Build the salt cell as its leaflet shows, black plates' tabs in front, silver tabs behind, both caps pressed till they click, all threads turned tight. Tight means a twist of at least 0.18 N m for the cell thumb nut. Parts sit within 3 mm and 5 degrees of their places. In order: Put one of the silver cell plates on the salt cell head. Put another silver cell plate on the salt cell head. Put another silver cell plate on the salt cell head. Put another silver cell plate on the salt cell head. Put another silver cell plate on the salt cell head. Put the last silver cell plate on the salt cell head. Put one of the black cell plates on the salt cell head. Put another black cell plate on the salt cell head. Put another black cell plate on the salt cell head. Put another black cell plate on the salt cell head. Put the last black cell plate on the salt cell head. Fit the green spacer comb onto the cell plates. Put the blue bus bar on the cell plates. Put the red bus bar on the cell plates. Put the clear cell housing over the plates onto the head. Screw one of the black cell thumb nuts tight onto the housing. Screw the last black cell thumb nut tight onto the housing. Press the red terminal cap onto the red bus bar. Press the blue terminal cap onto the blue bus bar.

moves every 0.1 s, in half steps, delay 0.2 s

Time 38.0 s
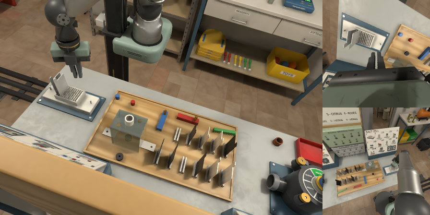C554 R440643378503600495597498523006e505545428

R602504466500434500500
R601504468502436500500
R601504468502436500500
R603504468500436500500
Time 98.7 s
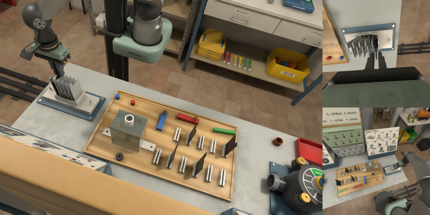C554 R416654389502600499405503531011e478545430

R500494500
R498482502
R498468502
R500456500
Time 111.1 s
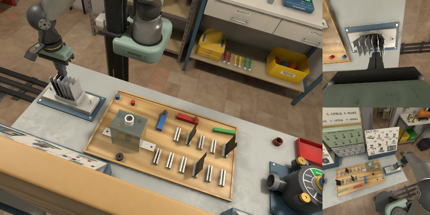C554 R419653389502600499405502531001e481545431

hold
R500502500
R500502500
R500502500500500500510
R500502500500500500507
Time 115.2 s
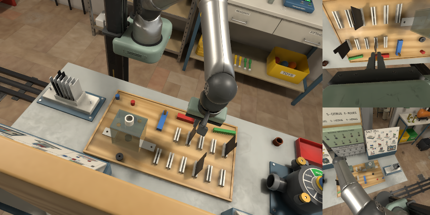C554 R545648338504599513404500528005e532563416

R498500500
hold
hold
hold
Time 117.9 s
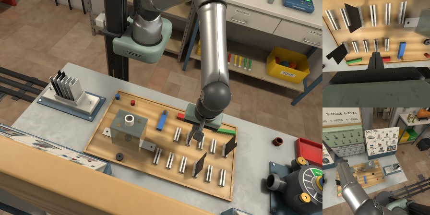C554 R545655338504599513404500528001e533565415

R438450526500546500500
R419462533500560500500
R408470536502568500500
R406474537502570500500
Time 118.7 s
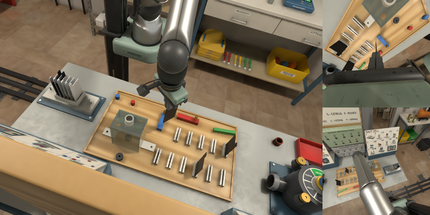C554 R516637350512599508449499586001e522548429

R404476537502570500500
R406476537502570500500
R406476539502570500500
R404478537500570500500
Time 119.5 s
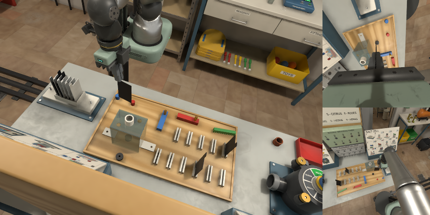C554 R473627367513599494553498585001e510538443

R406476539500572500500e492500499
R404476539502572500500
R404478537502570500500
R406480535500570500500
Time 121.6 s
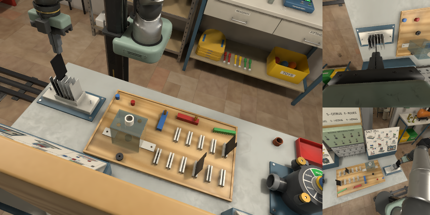C554 R422625387498599487595497469001e503543431

R502552500
R502552500
R502550500
R502548498
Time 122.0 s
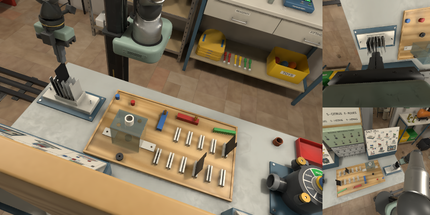C554 R423636387498599487595497469001e502545428

R502538498
R502524500
R502510500
R500504500
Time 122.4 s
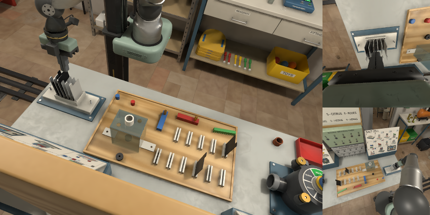C554 R423646387498599487595497469001e501548423

hold
hold
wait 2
R498504500
R498508502
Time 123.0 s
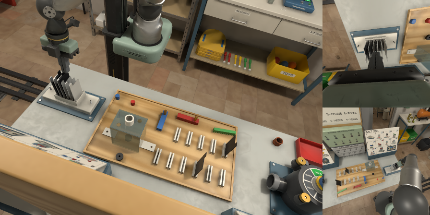C554 R423647387498599487595497469001e501548423

R500508502
R500508500
R500510498
R500510500
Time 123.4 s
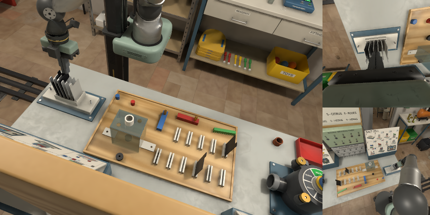C554 R423648387498599486595497469001e500549422

R500508500
R500508500
R500510500
R500510500
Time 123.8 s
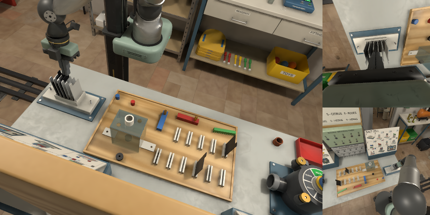C554 R423650387498599486595497469001e500550421

R500510500
R500508500
R500508500
hold
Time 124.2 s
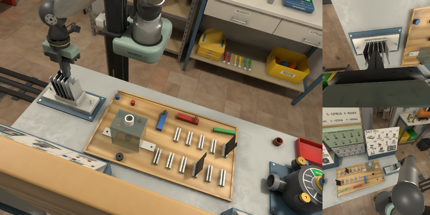C554 R423653387498599486595497469001e499550420

R500502500
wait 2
R500502500500498500510
R500502500500498500507
hold
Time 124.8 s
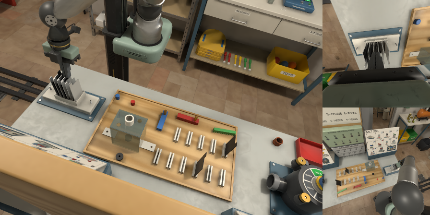C554 R423653387498599486595497469001e499551420

hold
R500492500
R498482500
R498468502
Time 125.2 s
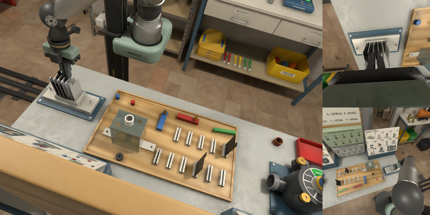C554 R423654387499599486595497470005e499551420

R498456502
R511448493500494500500
R531448482500480500500
R555458471502462500500
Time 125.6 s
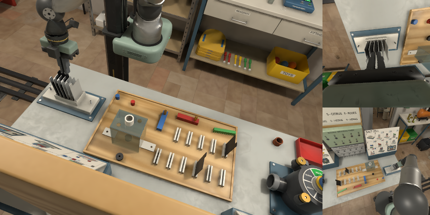C554 R423647387498599486595497470005e500548423

R575476458502446500500
R590492450504438501500
R594500449504434501500
R594504449502434500500
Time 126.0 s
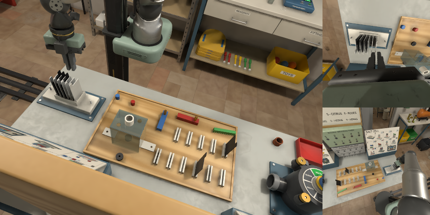C554 R434638381502599487600498497005e505544430

R592504450502434500500
R592504448502436500500
R592504448502436502500
R594506451502434502500
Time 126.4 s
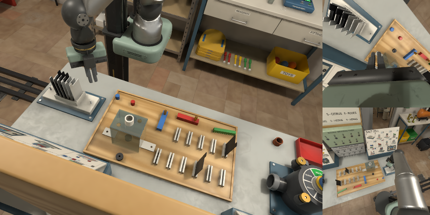C554 R455638370506599492589498546005e510543433

R592504450502436502500
R590504448502436502500
R592504450500434502500
R592504450500436502500
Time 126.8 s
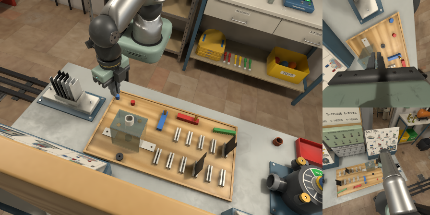C554 R475639358507600497555498583005e514545431

R592504450500436502500
R592504448500436502500
R592504450500436502500
R592504450500436502500
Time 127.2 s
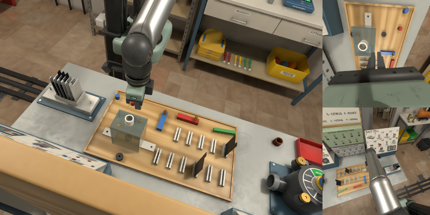C554 R496640347506600501508499600005e519549427

R592504450498436502500
R592504450498436502500
R594504449498434502500
R592506448498436502500
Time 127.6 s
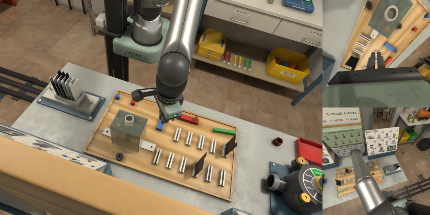C554 R516641336503600503459499591005e525556420

R590506450496436499500
R585510453496438499500
R579516457498444500500
R564524465498456500500
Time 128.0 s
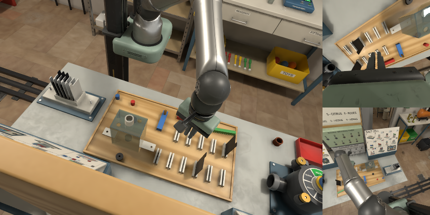C554 R537642324500600502420499560005e529566412

R537528479498474500500
R518524490498488500500
R506514497
R502506498
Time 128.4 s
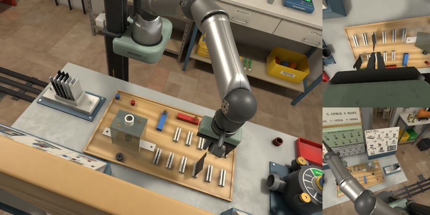C554 R551647317500600501405499530005e532578404

hold
hold
hold
hold
R500508502500500500516
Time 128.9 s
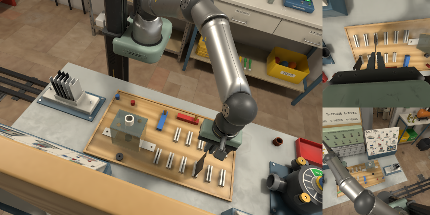C554 R552649316500600500404500528005e533579404

R500516502
R500524502
R500530500
R500532500
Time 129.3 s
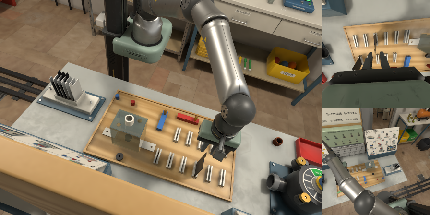C554 R551651317500600500404500528021e533579404

R500532500
R500526500
R500518500
R500510500
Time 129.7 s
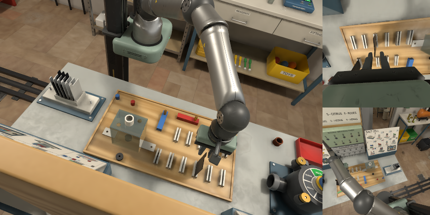C554 R551658317500600500404500528021e534581403

hold
hold
hold
R500498500500500500478
hold
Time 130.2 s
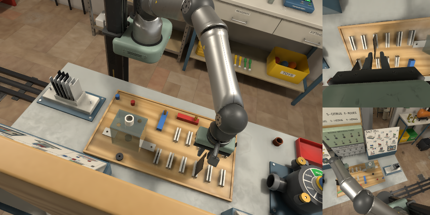C554 R551660317500600500404500528021e534582403

R500500500
hold
R500494500
R500484500
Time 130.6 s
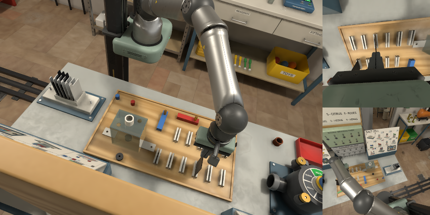C554 R551660317500600500404500528001e534582403

R500470500
R500462500
R498452502
R496438501
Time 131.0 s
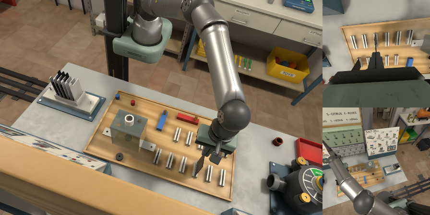C554 R552655317500600500404500528001e534580404

R487422506
R471414516
R456414524
R443422532
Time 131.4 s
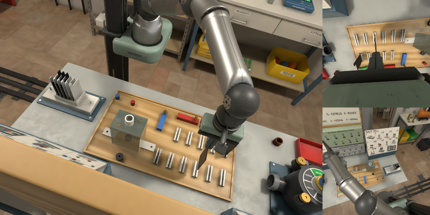C554 R549640318500600500404500528001e532576406

R430436539
R419450543
R415462547500500498500
R414472549
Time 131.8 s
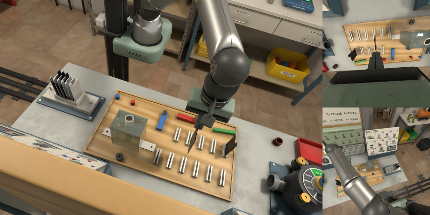C554 R536624325500600500404500528001e526562414

R412478548
R410484548
R410486550500502500500
R410486550
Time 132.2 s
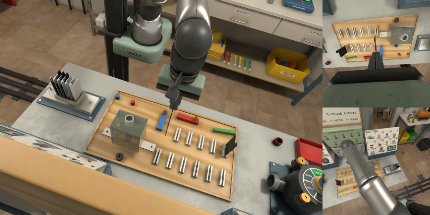C554 R516618336501600500404501528001e517549425

R408486550
R408486550
R410486550
R410486550
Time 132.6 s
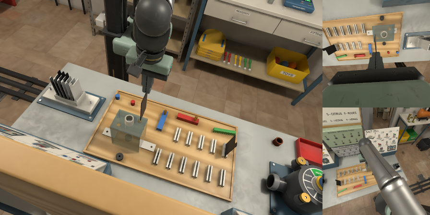C554 R496616347501600499404501529001e509542435

R410488550
R410488550
R410486550500502498500
R410486548
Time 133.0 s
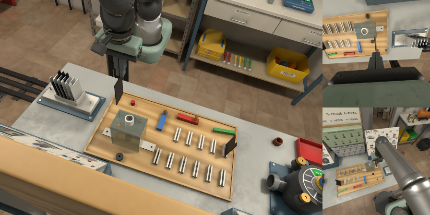C554 R476613359501600499404502529001e502537443

R408488548
R410488548
R412492548
R417498547
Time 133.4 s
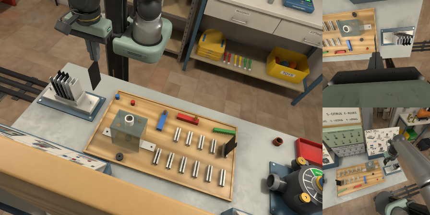C554 R456610370502600499405503530001e496535449

R421504543
R425512542
R432526537
R443540530
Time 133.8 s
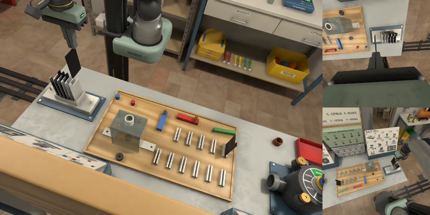C554 R437610380503600499405503530001e492534450

R461544521
R480540511
R494528503
R500516500
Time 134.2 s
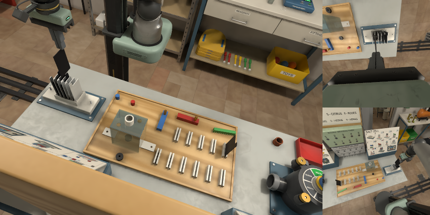C554 R426618386503600499405503530001e488536447

R500506500
hold
hold
hold
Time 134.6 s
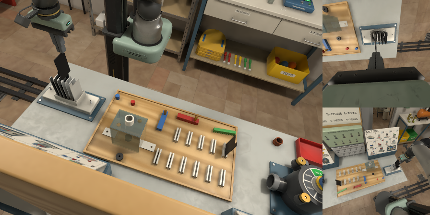C554 R426622386502600499405502530001e488536446

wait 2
R500508500
R500518500500502498500
R502532500
R502546500
R502554500
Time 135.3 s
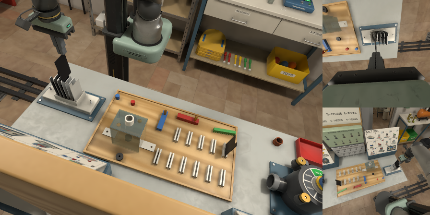C554 R426624386503600499405503531001e488537445

R502560500498500500500
R502562500
R504558499
R502548498
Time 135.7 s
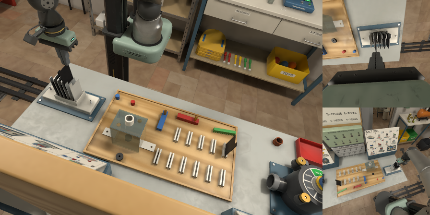C554 R427637386503600499405504531001e487539441

R500532500
R502516502
hold
R500500498
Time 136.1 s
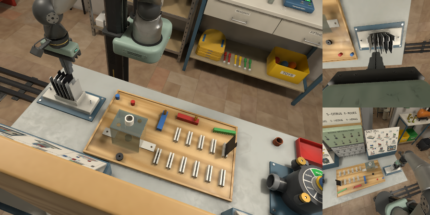C554 R427647386503600499405504531001e485541436

hold
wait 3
R500502500
R500506502502500502500
R500510502
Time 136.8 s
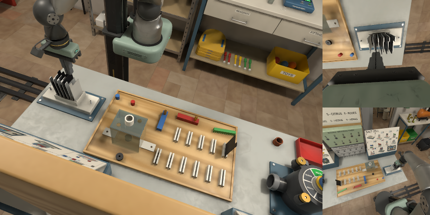C554 R427647386503600499405503531001e485541436

R500512500
R498512500
R500510500
R500510500
